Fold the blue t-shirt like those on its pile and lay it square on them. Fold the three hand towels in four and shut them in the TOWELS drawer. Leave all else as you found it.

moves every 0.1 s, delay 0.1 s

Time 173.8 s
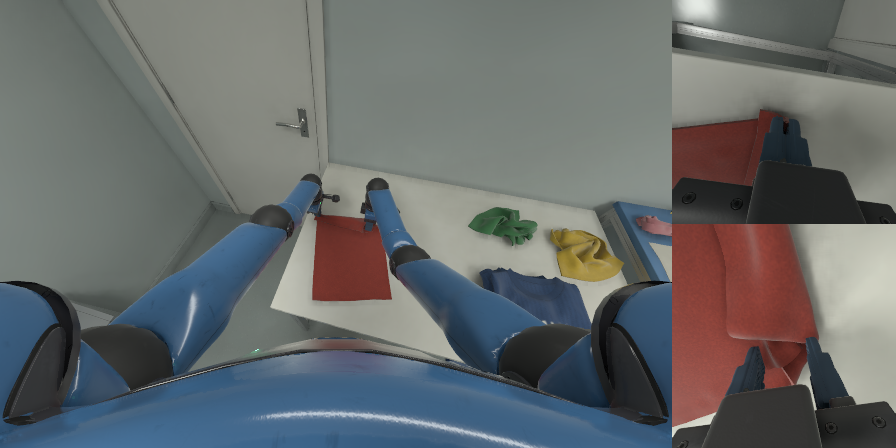C557 R534705378500600500524500597044e545630300 L477707392503599514524486596004e461610316 E500557

R506482505500497500500
R507480506500496500500
R508479506500496500500
R509480505500495500500
R509483505500495500500
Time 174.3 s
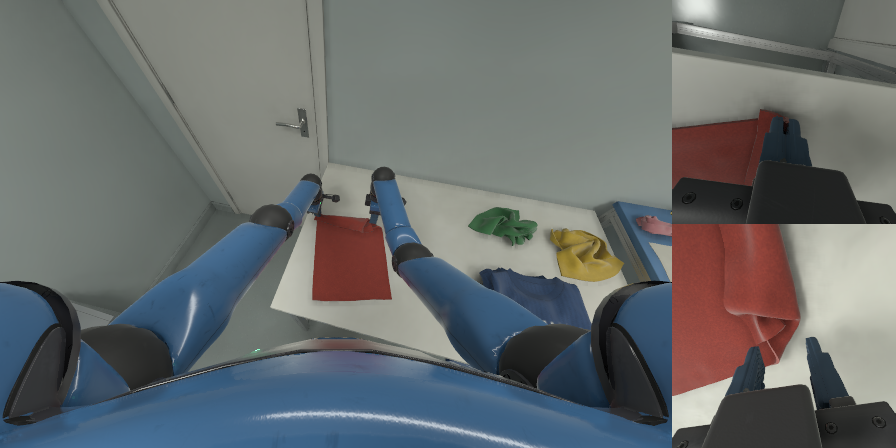C557 R538694381500600500517500598044e546629302 L477707392503599514524486596004e461609316 E500557

R508486505500496500500
R506490503
R504493502500498500500
R502495501
hold
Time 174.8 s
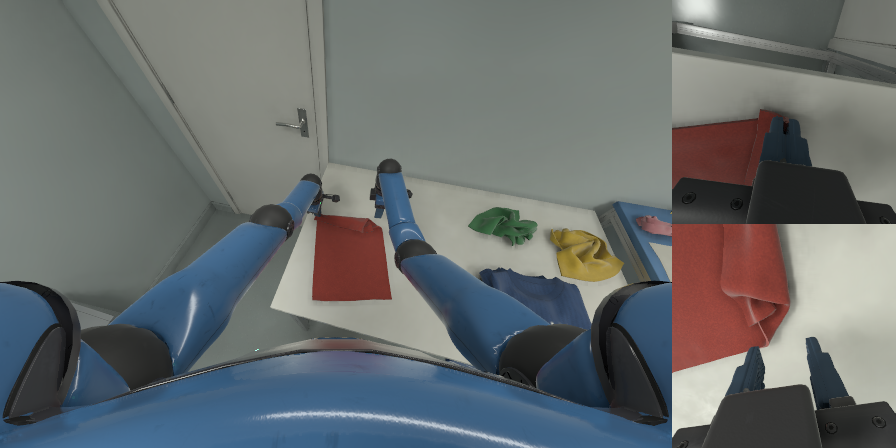C557 R542688383500600500511500599044e548628303 L477707392503599514524486596004e461609316 E500557

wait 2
R500500500
R500500500500500500496
R499500497501500500500
R498501493502499500500
R496503488504499499500
R494506485505499498500
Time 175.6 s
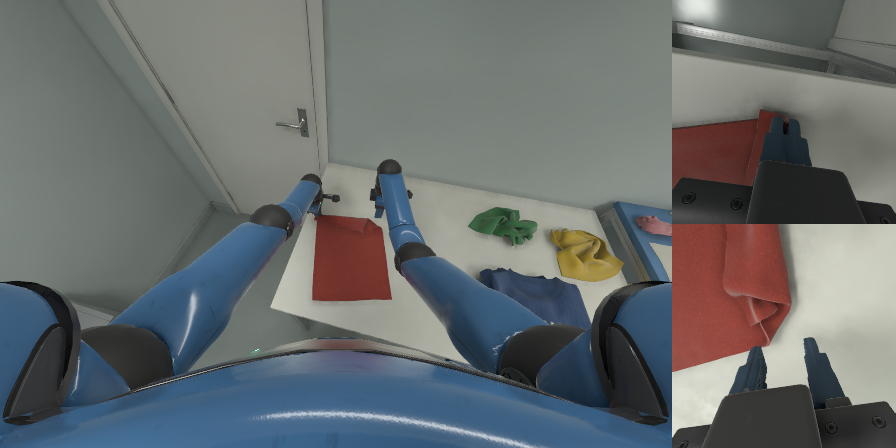C557 R541688382500600502511498599040e548629301 L477707392503599513524486596004e461609316 E500557

R493511484506499498500
R493516485508498498500
R495520488507498498500
R497523493505499498500
R498525497503499499500
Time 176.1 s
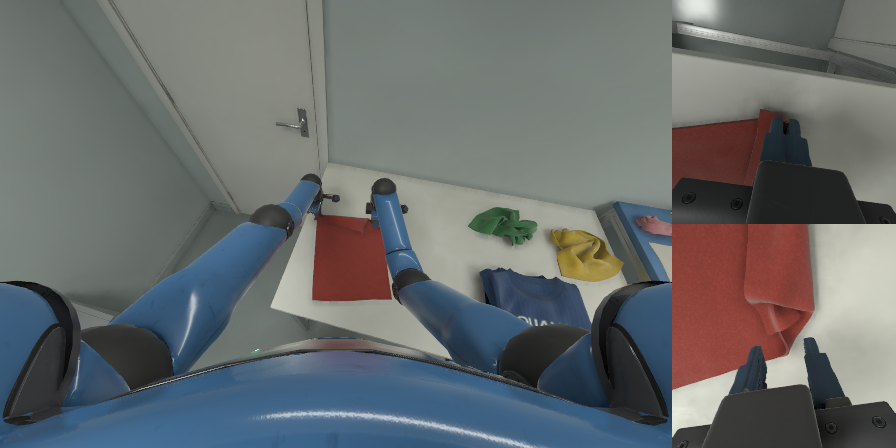C557 R538695375503599514508486599040e547639287 L477706392503599514524486596004e461609316 E500557

R498525498
R498522499
R499517500
R500509500
hold
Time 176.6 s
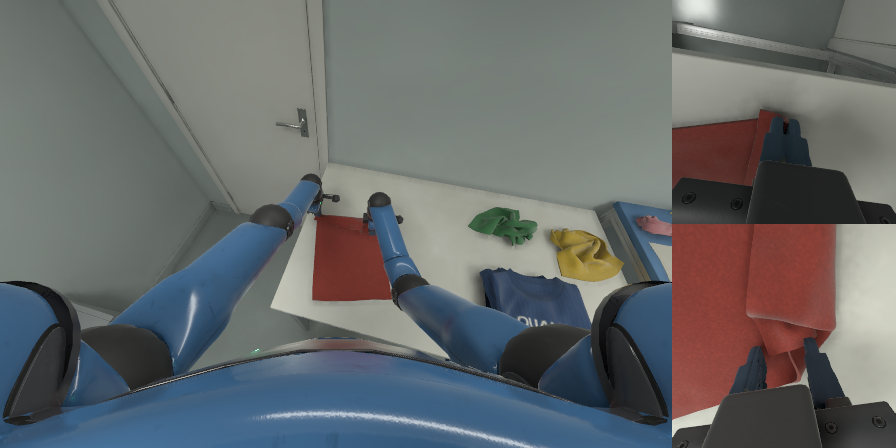C557 R537708373504599516507484598040e546640285 L477707392503599514524486596004e461609316 E500557

hold
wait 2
R500501499
hold
hold
R500500500500500500497
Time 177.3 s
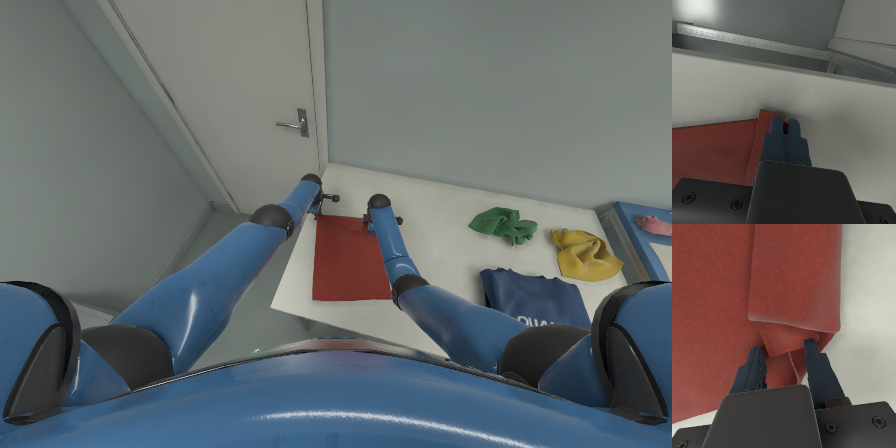C557 R537709373504599517507483598040e546641285 L477707392503599514524486596004e461609316 E500557

R500500500500500500496
R500500500500500500508
hold
R500500500500500500497
hold
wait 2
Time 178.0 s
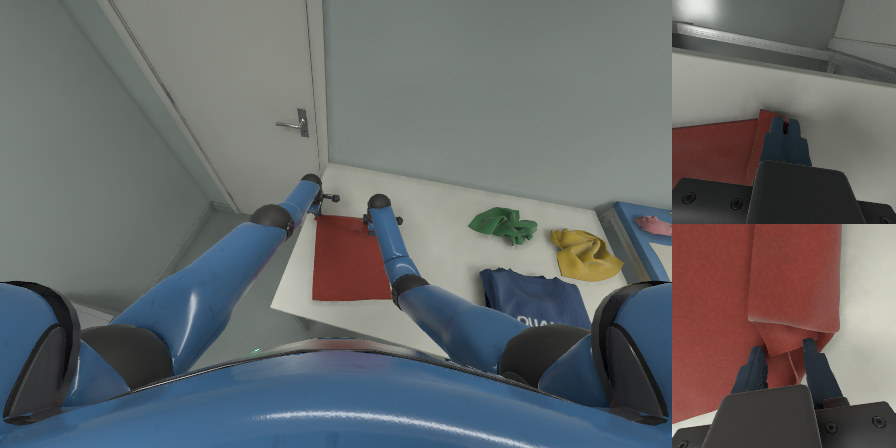C557 R537709373504599517507483598038e546641285 L477707392503599514524486596004e461609316 E500557

R500500500500500500508
R500500499500500500497
hold
hold
R500499500500500500497
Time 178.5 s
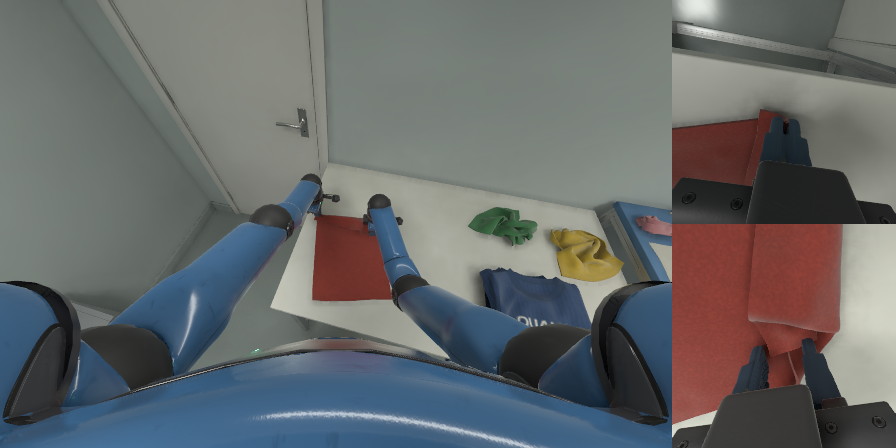C557 R537709373504599517507483598030e546641285 L477707392503599514524486596004e461609316 E500557

R500500500500500500497
hold
hold
R500500500500500500497
hold
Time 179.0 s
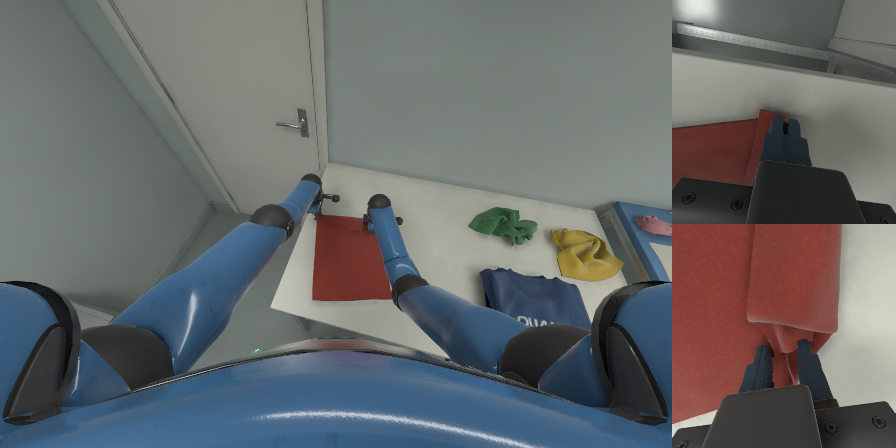C557 R537709373504598517507483598025e546641285 L477707392503599514524486596004e461609316 E500557

R500500500500500500497
hold
R500500500500500500497
hold
R500500500500500500497
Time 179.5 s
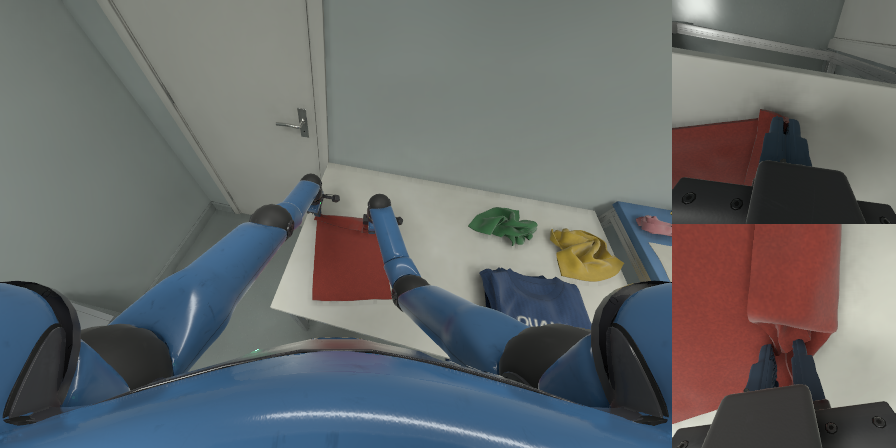C557 R537709373504598517507483598019e546641285 L477707392503599514524486596004e461609316 E500557

hold
R500500500500500500497
hold
R500500500500500500497
hold
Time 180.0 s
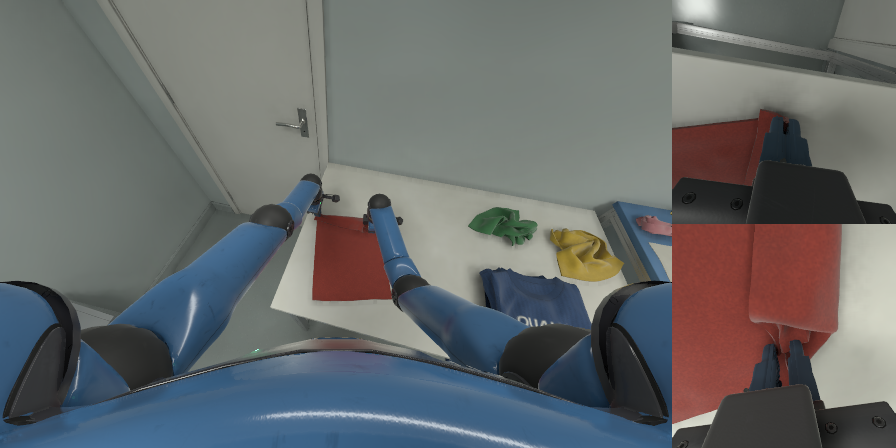C557 R537708373504598517507483598011e546641285 L477707392503599514524486596004e461609316 E500557

R500501500500500500497
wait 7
R500500500500500500497
hold
R500497503 L500497499499499500500
R500494507 L500494498500497500500
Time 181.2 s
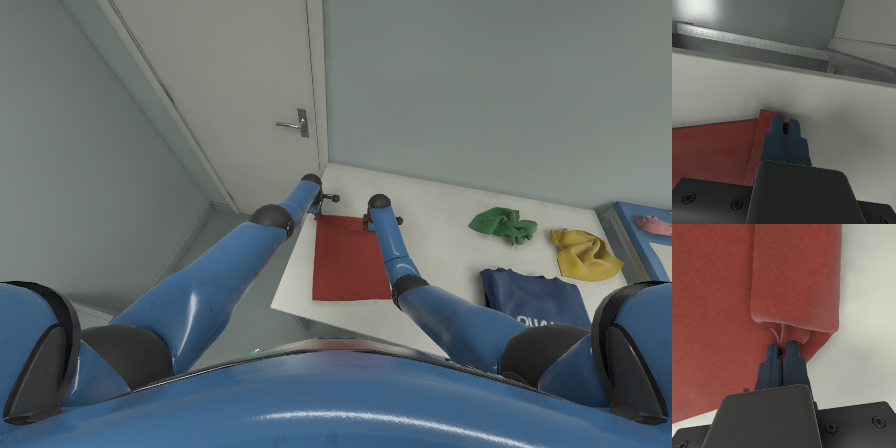C557 R537708374504598517507483598004e546641285 L477706392503599513524486596004e461609316 E500557

R500492510500499500500 L500493498500497500500
R500489512 L500492497500496500500
R501486513501499500497 L501489497500495500500
R501485513501498501500 L501488495500495500500
R501483514501498501500 L501485494501494500500
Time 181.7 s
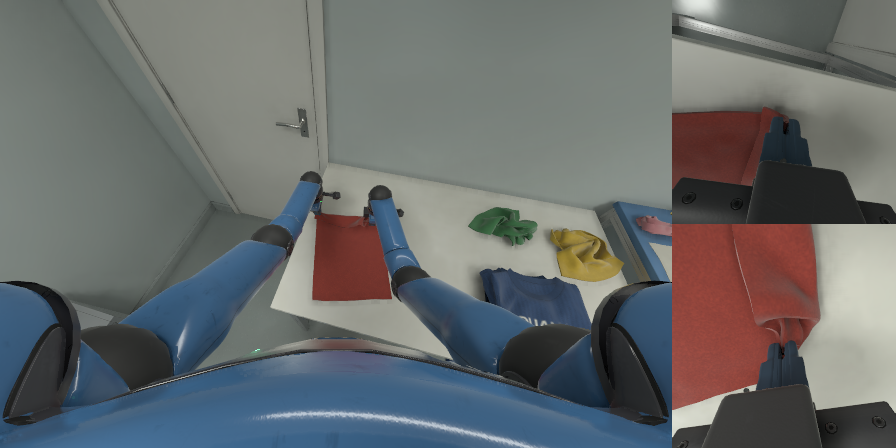C557 R537703380503598518505482598004e546638290 L478702391502599514517485597004e460620308 E500557

R501481514501498501500 L500484493501492500500
R501479513502497501500 L500483491500491500500
R501478510502497500500 L501481490501491500500
R501477506502497500500 L502480490502492500500
R501476502503498501500 L502479489504494500500
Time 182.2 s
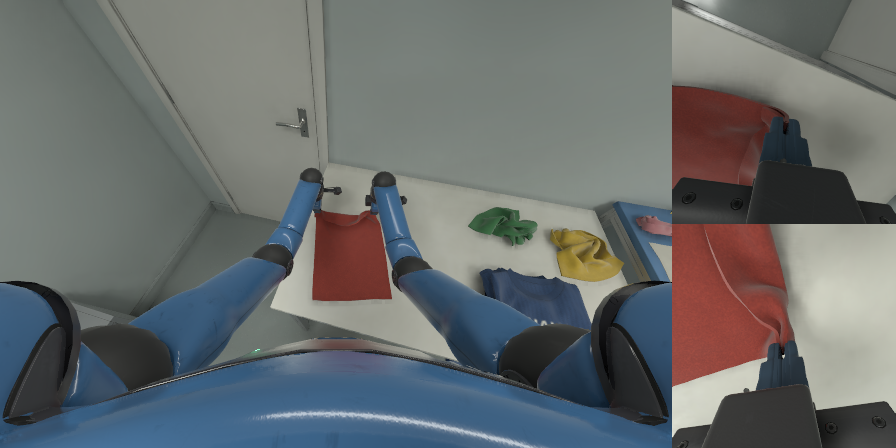C557 R538692386501598520500480598004e546634295 L478692387500599517502483598004e459628300 E500557

R502477497505499501500 L502478487506497500500
R503478493506499500500 L502479485506499500500
R503480489506500500500 L501480484506500500500
R504482487506500500500 L501481484507500500500
R504484485506500500500 L501483484506499500500
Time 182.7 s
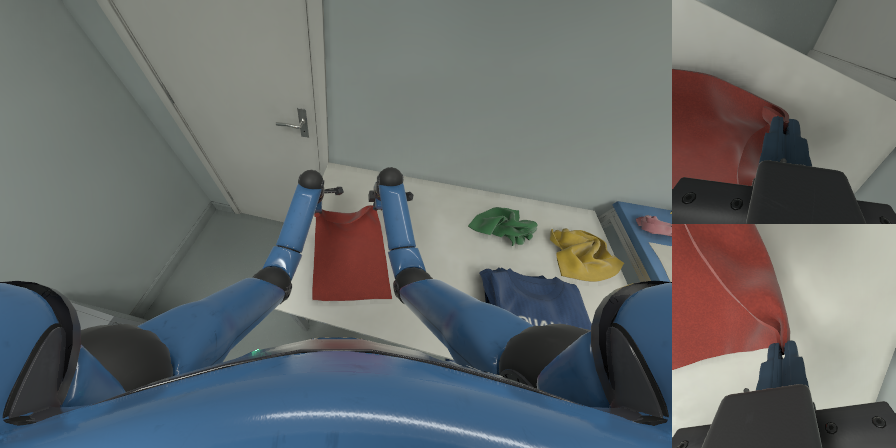C557 R539680383500596530499470596004e548639289 L479681379500596528499472596004e458637288 E500557

R504486483505500500500 L501485485505499500500
R504488483504500500500 L501487487505500500500
R504490484503500500500 L501488489505500500500
R503492485503500500500 L501490490504500500500
R502493487503500500500 L501492491503500500500
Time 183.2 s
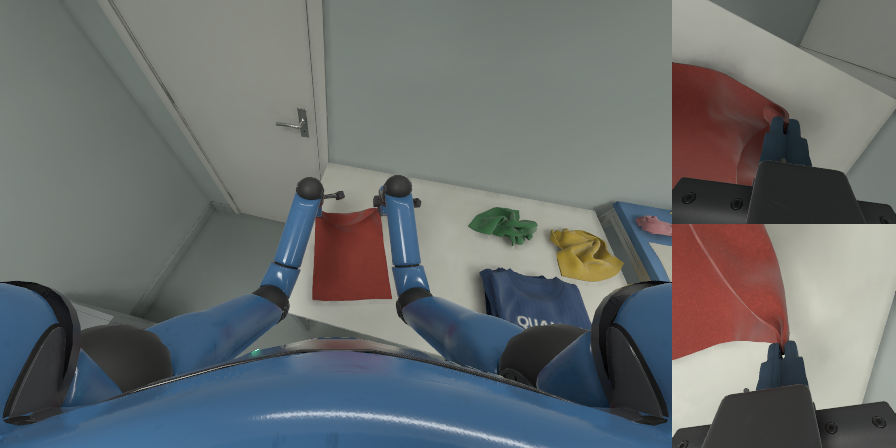C557 R542673374500593537499463593004e549644278 L480673372500593537499463593004e457643278 E500557

R501494489 L500494492502500500500
R501496490502500500500 L500495494502500500500
R501498494 L500497496
hold
R500499500
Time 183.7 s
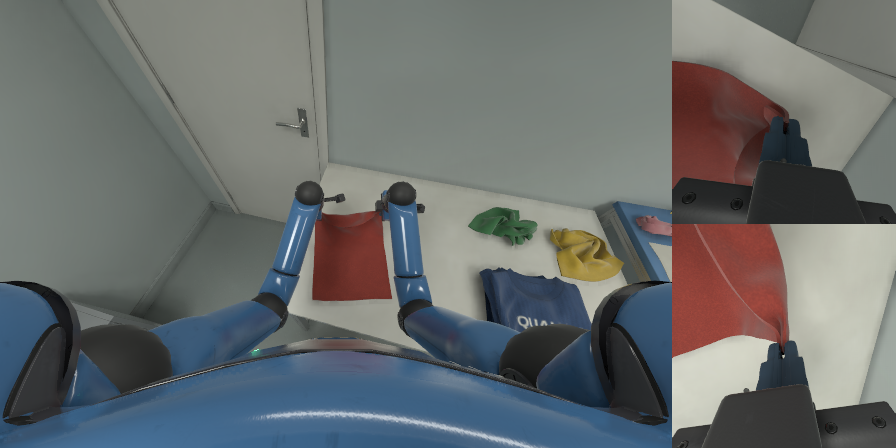C557 R542671369500591540499460591004e550647272 L480670368500592540499460592004e456645274 E500557

hold
L500500501501500500500
hold
hold
hold
R501500496 L500500495
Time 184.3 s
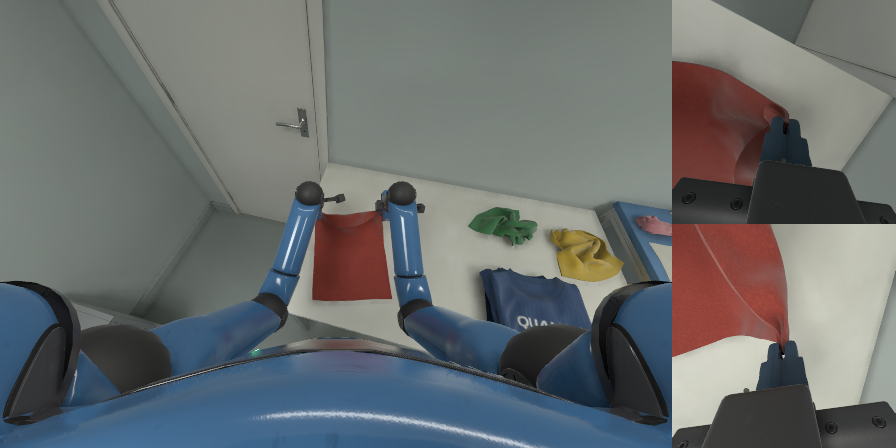C557 R542671369500592540499460592004e550647272 L480670369500592540499460592004e456645274 E500557

R501500491499500500500 L500501491
R502500488 L500501488500499500500
R502500486499500499500 L500501487499499500500
R502501484 L501502486499500500500
R502501483499500500500 L500503484499500500500
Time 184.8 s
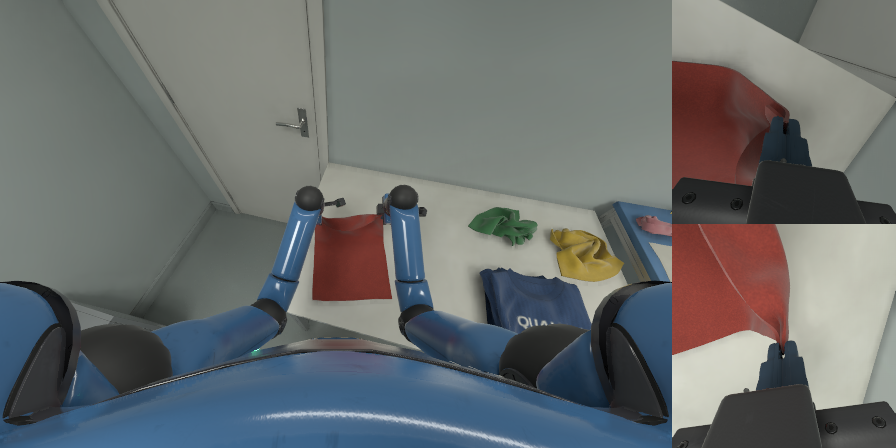C557 R543671365500592539499461592004e550648268 L480671364499592539498461592004e456646270 E500557

R503502481498499500500 L500504482498500500500
R503502479498499500500 L500504480
R503503476498500500500 L500506477498500500500
R503504474497500500500 L500507475498500500500
R503506472496500500500 L501508474497499500500
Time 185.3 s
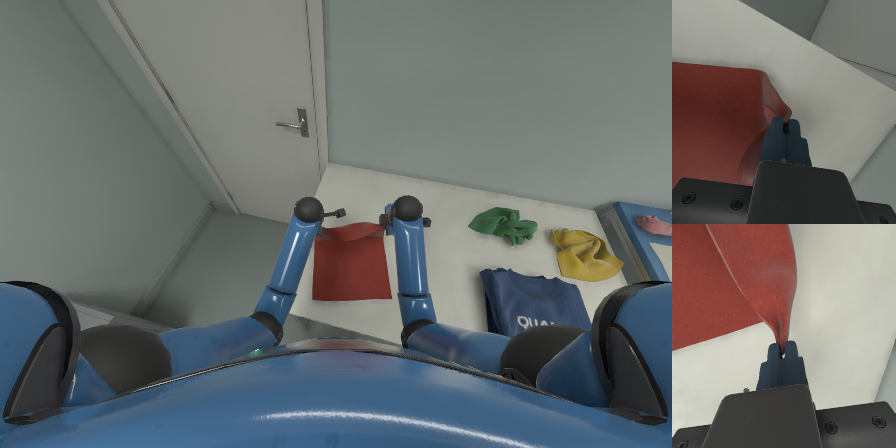C557 R545672353500593536499464593004e551650260 L480674353499593536499464593004e454649263 E500557

R503508470495500500500 L501509473495499500500
R502510469495500500500 L500512472494500500500
R502513469494500500500 L500514471494500499500
R501516470493500500500 L500516471494500499500
R501518470493500500500 L500516472493500500500
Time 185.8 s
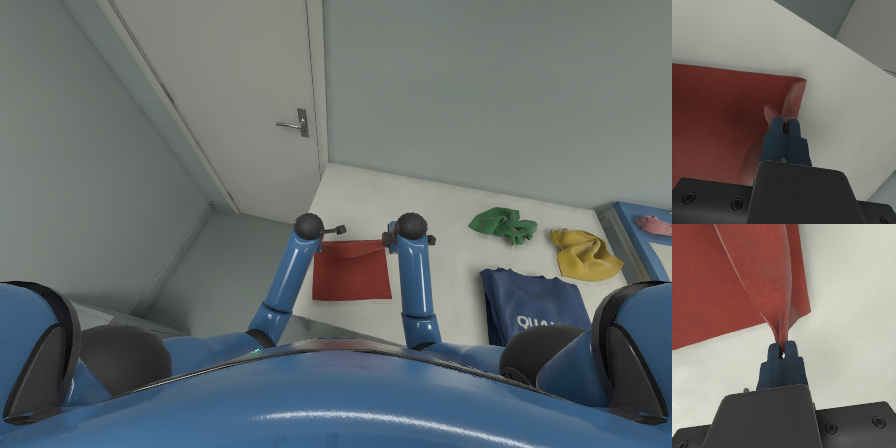C557 R546677337500596528499472596003e552652248 L480679338500596528498472596004e451651253 E500557

R502518471493500500500 L500517473493500500500
R502518473493500500500 L500518475493500500500
R501519475493500500500 L500518476493500500500
R501520477494500500500 L501518478493500500500
R501520480494500500500 L501518481493500500500
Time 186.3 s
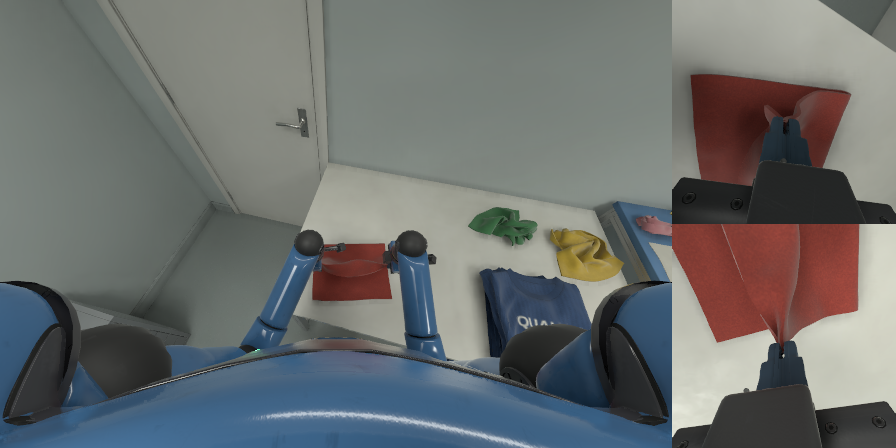C557 R547687322500599515499485599003e553652237 L481689324500599517498483599004e447652245 E500557

R501519483494500500500 L500518484493500500500
R501518487495500500500 L500517487495500500500
R500517490496500500500 L500515490496500500500
R500515493496500500500 L500514493496500499500
R500514494 L500513494496500499500
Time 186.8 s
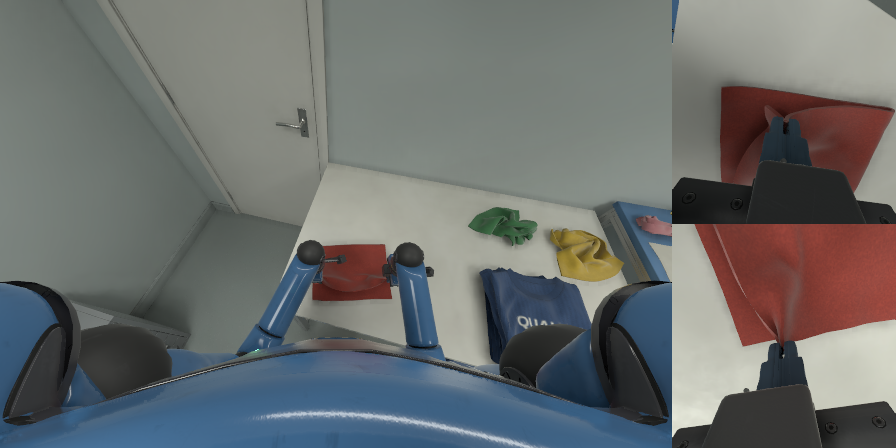C557 R547698313500600506499494600003e554651231 L481699316500600507499493600004e445652241 E500557

R500512495498500500500 L500511495497500500500
R500511495497500500500 L500510496498500500500
R500509497 L500509497498500500500
R500508498498500500500 L499508497498500500500
R500505498
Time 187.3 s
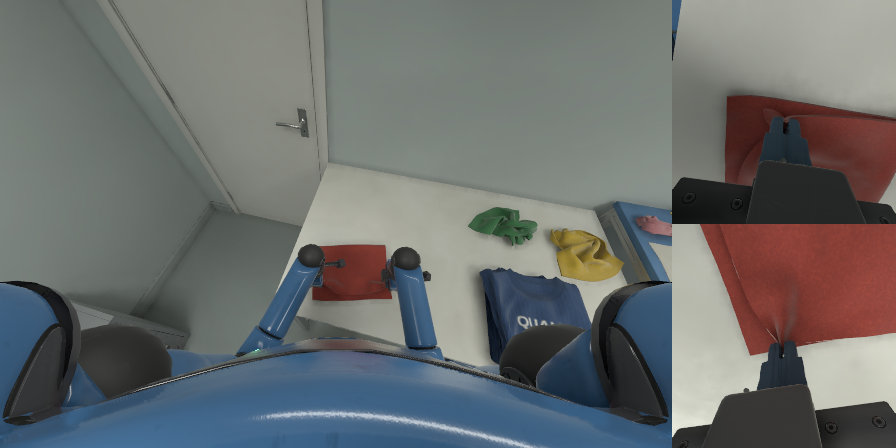C557 R547704311500600501499499600002e554651231 L481705313500600502499498600004e445652241 E500557

L500501499
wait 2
L500500500
hold
L500500500
R500500499 L500500499
R501501496 L499501497499500500500
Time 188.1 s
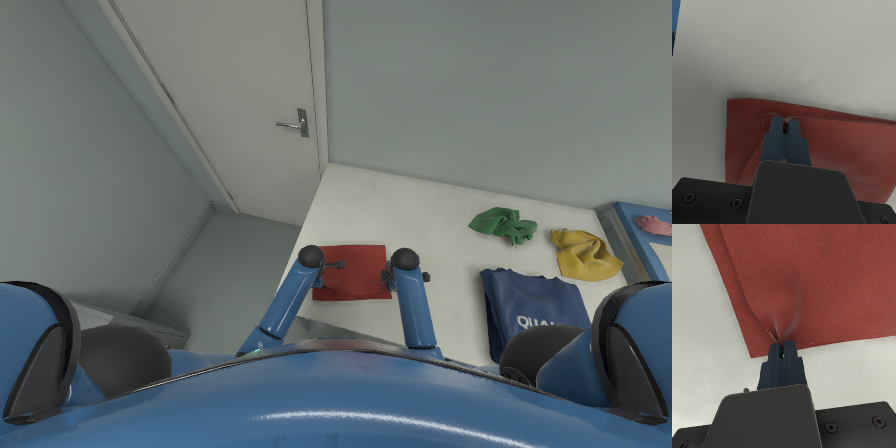C557 R548706310500600500499500600002e554651231 L481706313500600501499499600004e445652241 E500557

R501502494 L498502494
R501503492 L497502493
R501502492 L497501493499500500500
R501501494 L498501495
R501501497500499500500 L499501497
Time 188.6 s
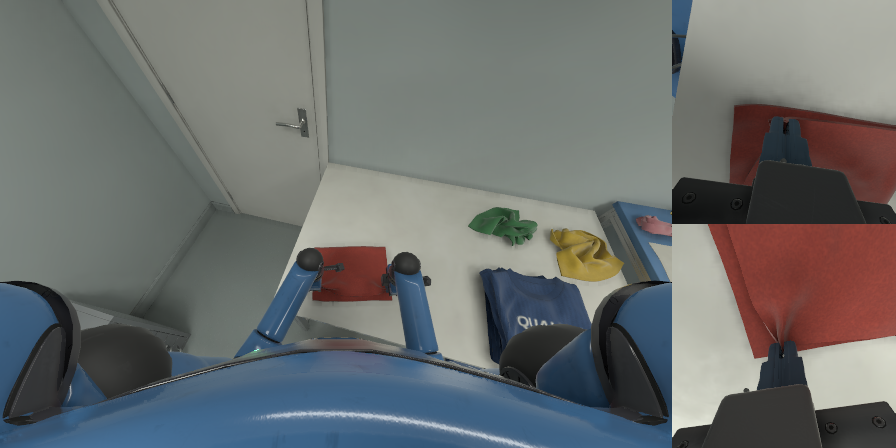C557 R548707307500600500499500600002e554651228 L480707310500600500499500600004e444652239 E500557

L500501499499500501500
hold
hold
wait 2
L499500500
L499500499
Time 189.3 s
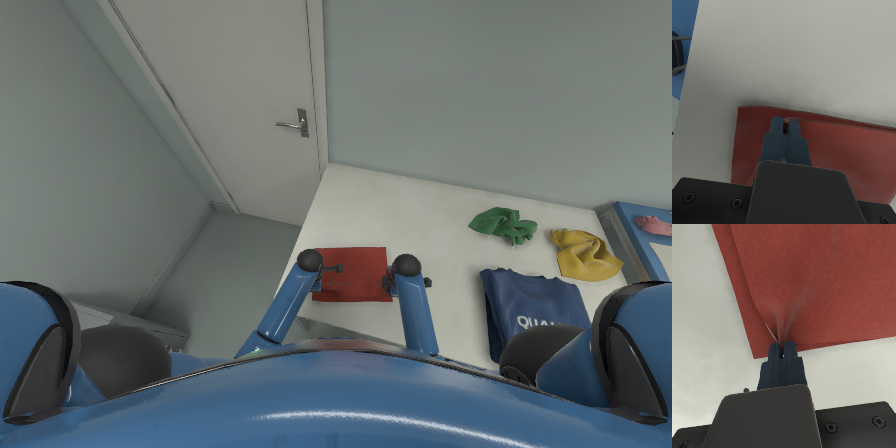C557 R548707307500600500498500600002e554651227 L480707310499600500499500600004e444652239 E500557

hold
hold
R500500500500500500527 L500500500500500500536
hold
hold
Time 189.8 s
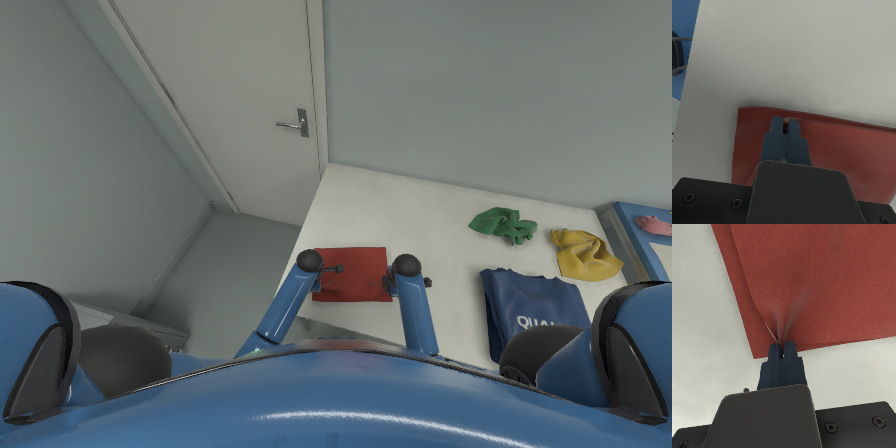C557 R548707307500600500498500600002e554651227 L479707309499600500499500600005e444652238 E500557

hold
hold
hold
hold
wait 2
R500496497 L500496496
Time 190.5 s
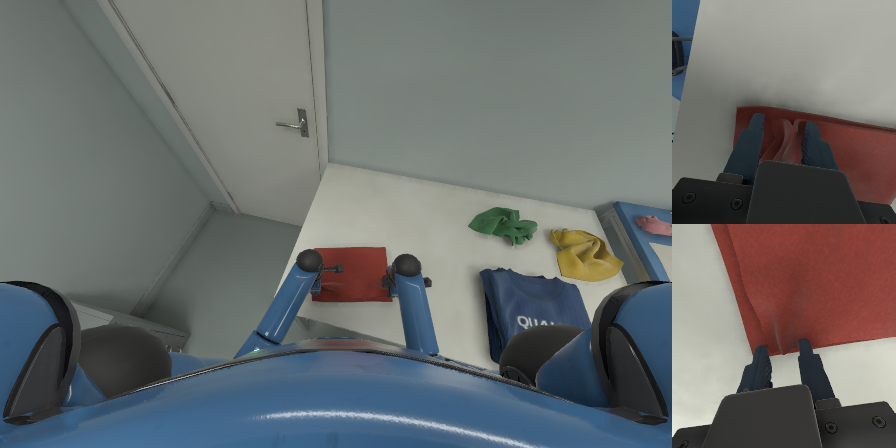C557 R548707307500600500498500600029e554651227 L479707309499600500499500600040e444652238 E500557

R500492494 L500490491
R500489493501501500500 L500485491501501499500
R500486494501502500500 L501482494503502499500
R501483496502503500500 L502478497504504500500
R501480498504505500500 L502475500505507501500
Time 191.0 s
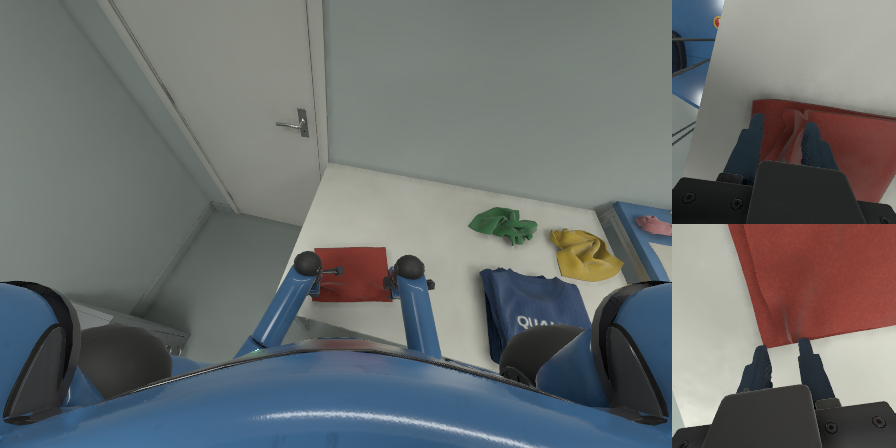C557 R548701304500600501500499600029e554650224 L480700306500600503501497600040e442652235 E500557

R502480499505508500500 L502476504505511501500
R503481499505511501500 L503480507504514501500
R504482500505514502500 L505482515504515502500
R504484501506517502500 L507484522504516502500
R505488501506517502500 L509487527503515502500
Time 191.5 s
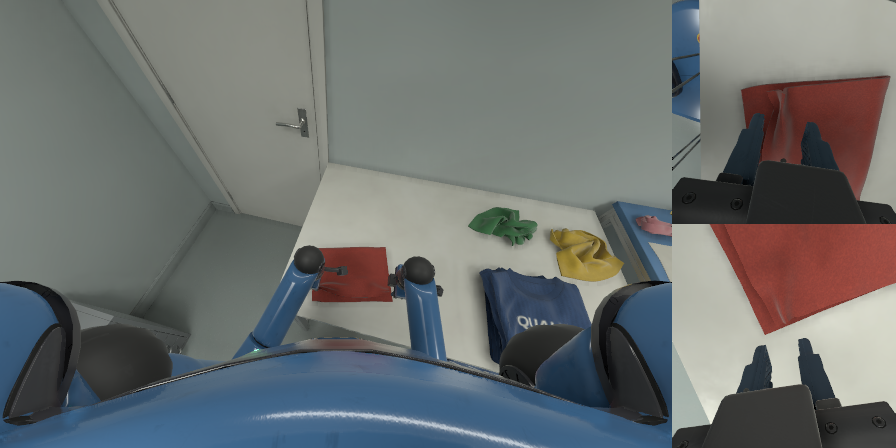C557 R550691304500599511520489597029e554649219 L482688311500599512525489596040e443652237 E500557

R505491502505515503500 L509491529503513502500
R504494502504513502500 L509493527503511502500
R504496501503511501500 L508496524502509501500
R503497501502508501500 L506498520502506501500
R502498501502506501500 L505498516502505500500
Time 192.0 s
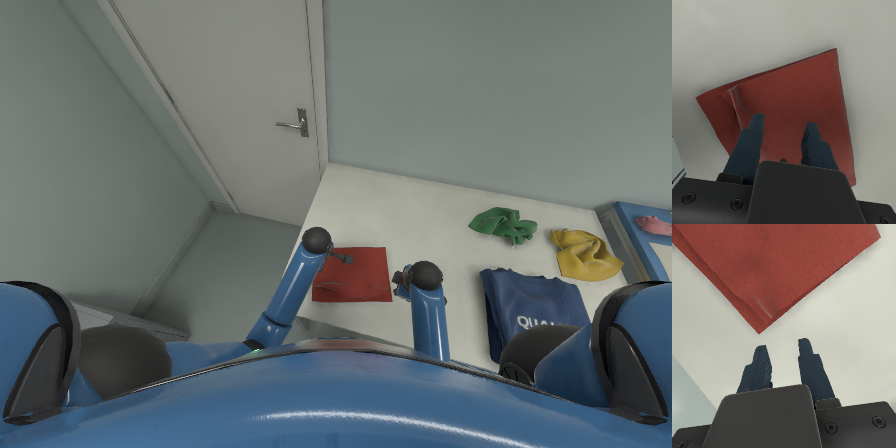C557 R552687304500598519545483588029e553648215 L486685325500599516545486588040e449652248 E500557

R501499500502504501500 L503499510501503500500
hold
R500500500500500500500
hold
L500500499500500500492
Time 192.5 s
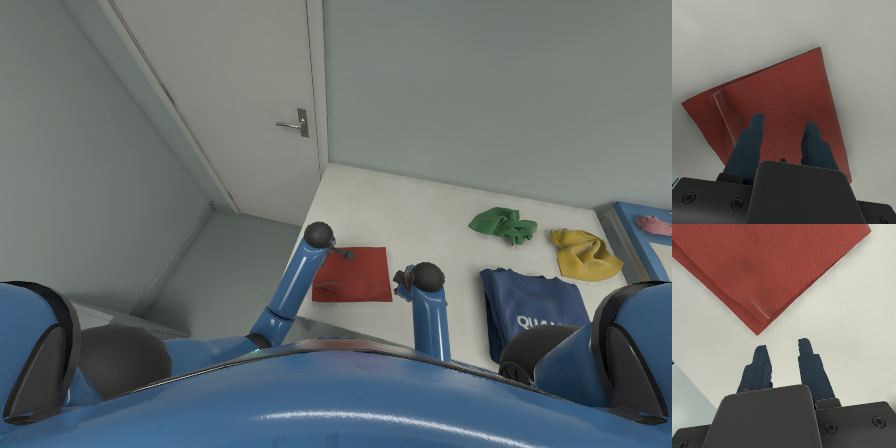C557 R553687304500598521549482585029e553648214 L487684329500598517548485586040e451651252 E500557

L499500497500499500500
L498500494499497500500
L496501491498495499500
L495501489498493499500
L494502487497492499500
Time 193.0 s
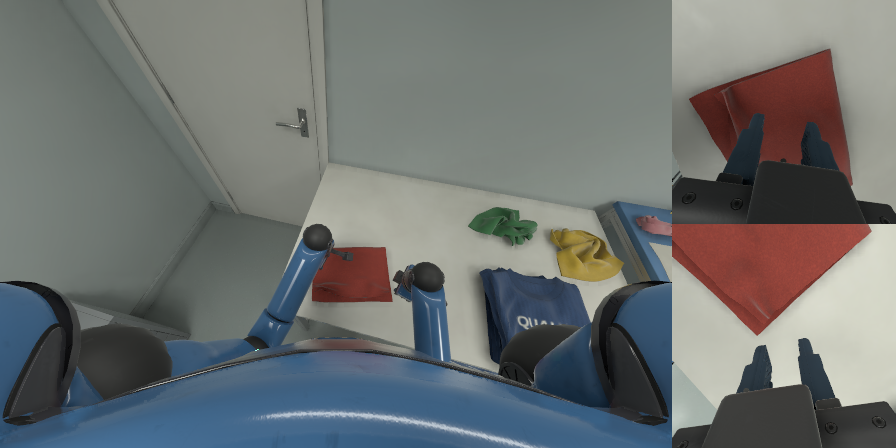C557 R553687304500598521549482585029e553648214 L486685326500599516543486589040e450651250 E500557

L493504485496490499500
L492508484496488499492
L492510484496487499500
L493513484495486499500
L494515485495485499500
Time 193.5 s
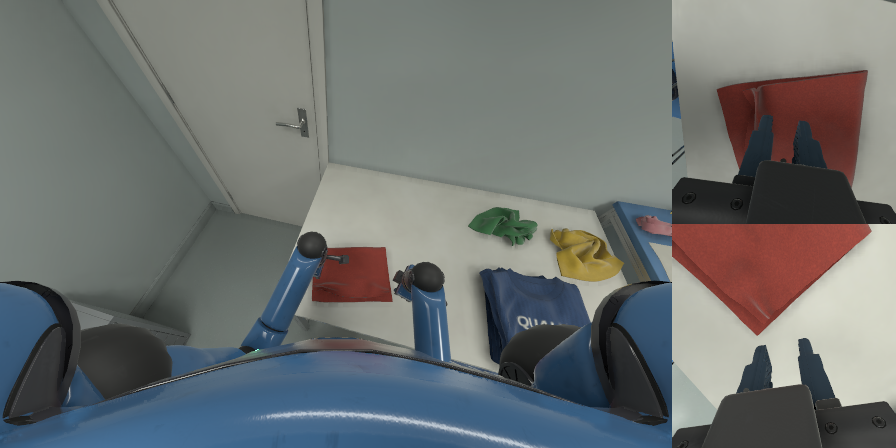C557 R553687304500598521549482585029e553648214 L482689317499600508523492597024e447652245 E500557

L495517488495485499500
L496518491495486499500
L498519495497490499503
L499521497498495500500
L499522498
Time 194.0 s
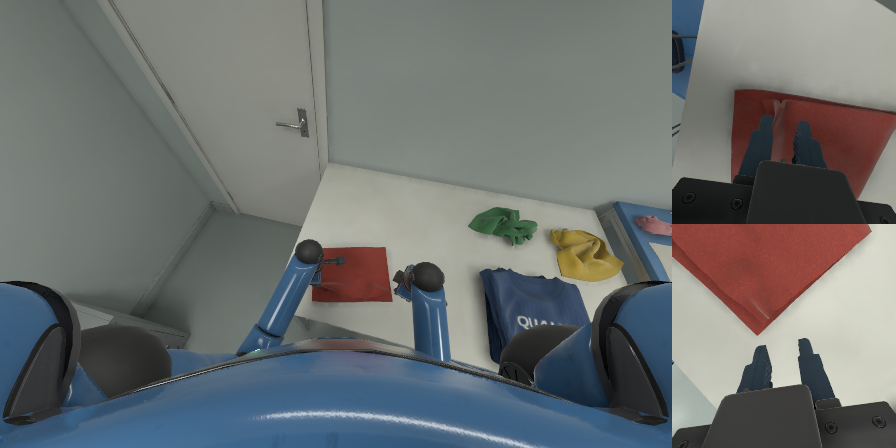C557 R553687304500598521549482585029e553648214 L480699312500600500499500600024e446652241 E500557

L499521498
L500519499501500499503
L500515500501500499495
L500509500500500500500
hold
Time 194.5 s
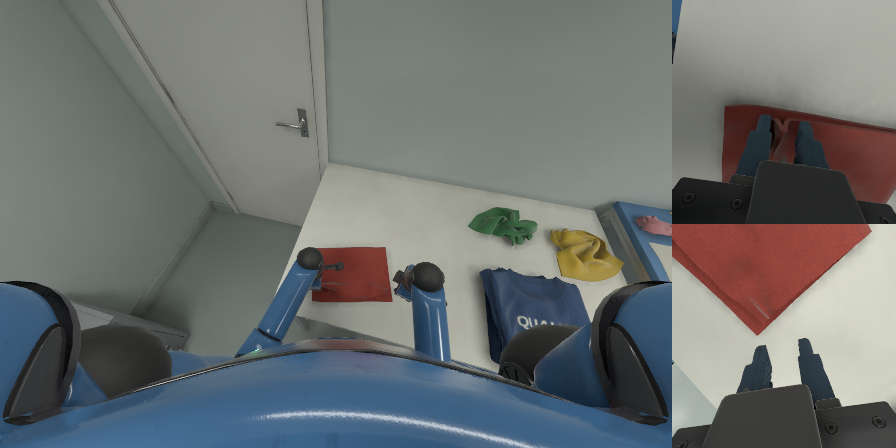C557 R553687304500598521549482585029e553648214 L480709312500600500498500600027e445652240 E500557

hold
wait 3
L500501500
hold
L500501500
L500501500
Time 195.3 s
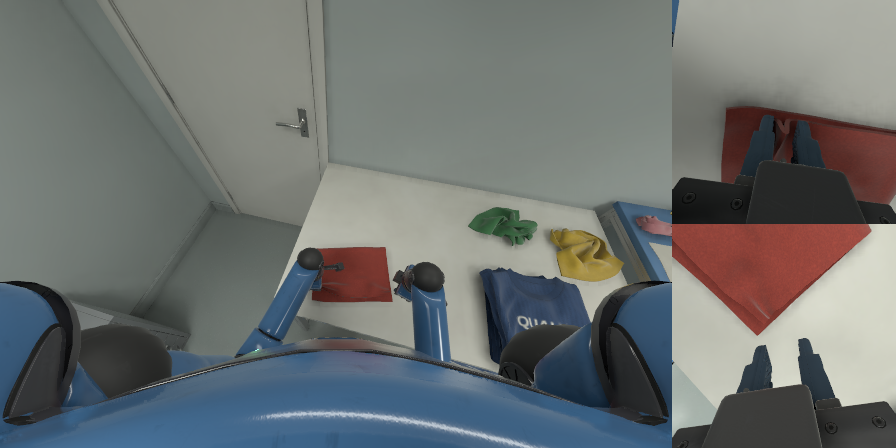C557 R553687304500598521549482585029e553648214 L480710312500600500498500600022e445652240 E500557

hold
L500501500
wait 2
L500501499500500500534
L500501496
L500501493
L500501490
L500501490
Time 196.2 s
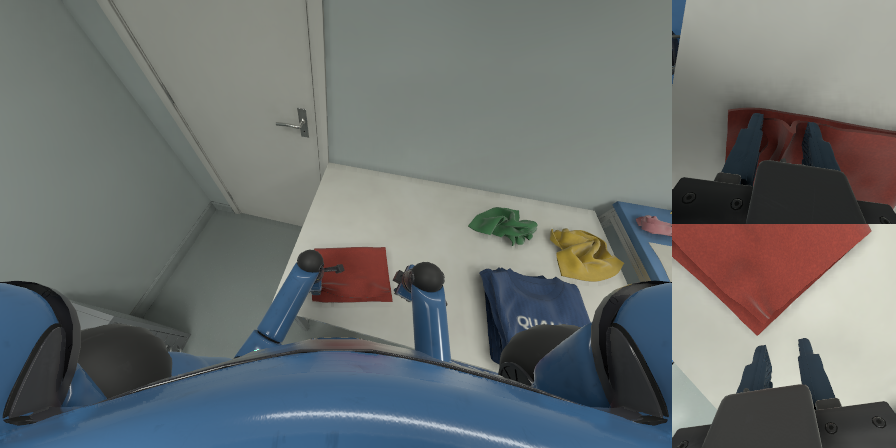C557 R553687304500598521549482585029e553648214 L480710310500600500498500600049e444652239 E500557

L500501494
L500502497
hold
hold
L499498500499500500492
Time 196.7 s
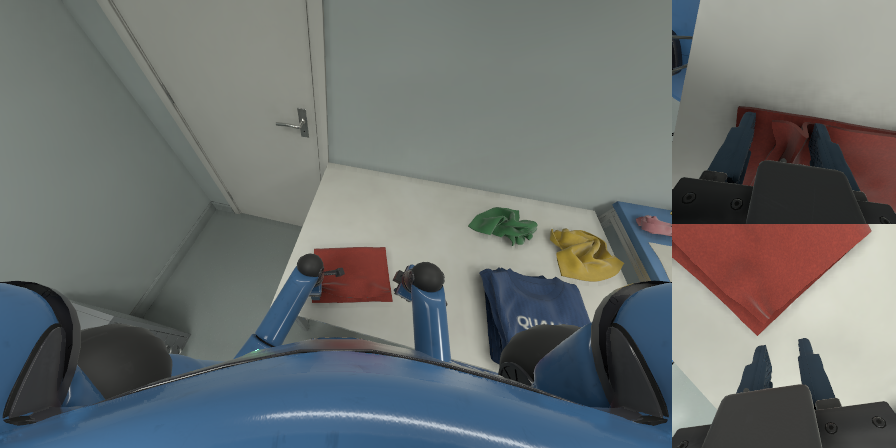C557 R553687304500598521549482585029e553648214 L480710308500600501498499600056e443652236 E500557

L499496500
L499496503
L499496506
L498498508499500500492
L498501509
